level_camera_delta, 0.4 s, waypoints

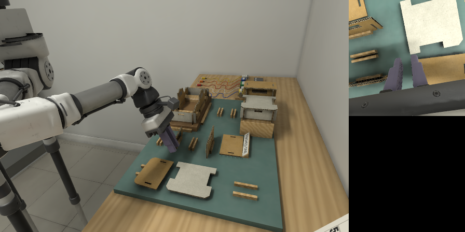R -29 396 549, 40 91 -14, -33 0 -94, 17. Base. Camera 481, -3 47 88, 100 7 0

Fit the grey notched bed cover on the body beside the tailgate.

R503498485507501521521 B500500500
